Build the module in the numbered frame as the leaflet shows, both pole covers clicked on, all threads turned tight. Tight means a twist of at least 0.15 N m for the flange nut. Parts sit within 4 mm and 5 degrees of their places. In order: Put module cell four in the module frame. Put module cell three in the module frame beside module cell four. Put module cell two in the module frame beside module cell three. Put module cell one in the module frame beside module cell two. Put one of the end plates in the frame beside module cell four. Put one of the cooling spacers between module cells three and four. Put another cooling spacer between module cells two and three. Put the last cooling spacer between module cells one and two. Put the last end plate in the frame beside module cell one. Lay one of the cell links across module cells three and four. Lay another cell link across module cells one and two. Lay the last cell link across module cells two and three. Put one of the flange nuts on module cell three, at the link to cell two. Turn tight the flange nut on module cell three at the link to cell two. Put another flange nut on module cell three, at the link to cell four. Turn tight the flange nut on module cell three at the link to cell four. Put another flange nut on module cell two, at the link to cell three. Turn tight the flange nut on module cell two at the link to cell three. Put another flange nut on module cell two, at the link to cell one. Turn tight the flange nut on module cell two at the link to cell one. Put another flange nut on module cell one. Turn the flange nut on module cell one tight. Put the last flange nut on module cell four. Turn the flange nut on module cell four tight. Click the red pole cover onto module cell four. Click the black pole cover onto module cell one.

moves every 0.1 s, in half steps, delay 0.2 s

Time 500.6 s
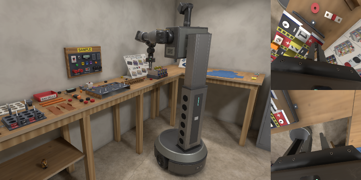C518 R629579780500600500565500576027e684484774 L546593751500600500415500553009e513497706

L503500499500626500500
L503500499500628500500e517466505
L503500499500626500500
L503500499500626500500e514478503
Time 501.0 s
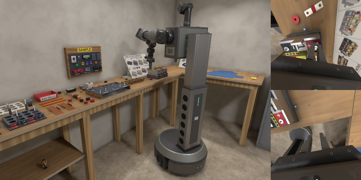C518 R629579780500600500565500576027e684484774 L546593751500600500481500598009e516492707

L503500499500626500500e504488500
L501500498500628500500e504498501
L501500498500628500500e498502499
L501500498500628500500e498500499
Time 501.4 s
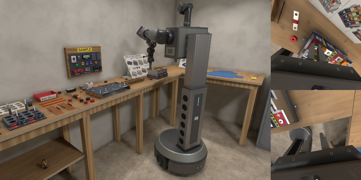C518 R629579780500600500565500576027e684484774 L546593751500600500561500579009e518488707

L501500498500626500500e498502499
L501500498500628500500e496502499
L501500498498626499500e500500500
L501500498498626499500e500500500
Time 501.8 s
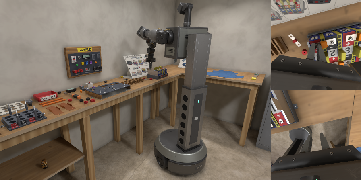C518 R629579780500600500565500576027e684484774 L546593751500600501600500508009e518489707

L501500498500626500500e500498500
L501500498500628500500e498500499
L501500498500628500500e500500500
L501500498498620499500e500500500
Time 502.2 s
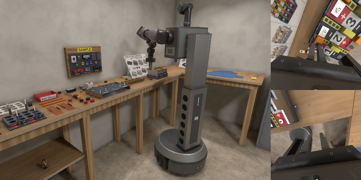C518 R629579780500600500565500576027e684484774 L546593751500600501580501440009e518489707

L501500498500580500500
hold
hold
hold
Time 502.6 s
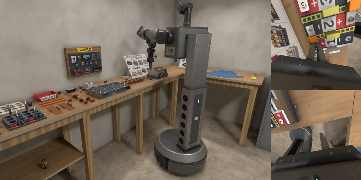C518 R629579780500600500565500576027e684484774 L546593751500600501535501406009e518488707

L501500498498502499510
L501500498498500499505
L501500498500500500500
hold
L498500499500492500500
